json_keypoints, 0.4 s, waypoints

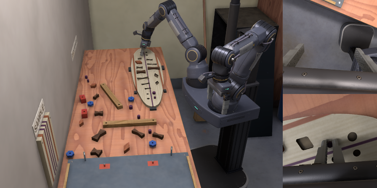R 253 -687 33, 21 -12 -97, -48 -88 0, 11. L 299 433 308, 0 0 -100, 0 -100 0, 110. Base. Camera 946 1376 1080, -26 -80 -54, -95 33 -2
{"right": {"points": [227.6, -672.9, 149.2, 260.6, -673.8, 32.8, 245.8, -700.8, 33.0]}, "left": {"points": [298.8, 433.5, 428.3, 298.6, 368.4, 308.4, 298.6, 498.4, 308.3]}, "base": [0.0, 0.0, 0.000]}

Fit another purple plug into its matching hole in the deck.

{"right": {"points": [227.2, -672.9, 149.5, 263.2, -667.2, 32.9, 241.3, -707.4, 33.1]}, "left": {"points": [299.1, 432.8, 429.0, 298.9, 367.8, 309.1, 298.9, 497.8, 309.0]}, "base": [-0.1, 0.0, 0.000]}
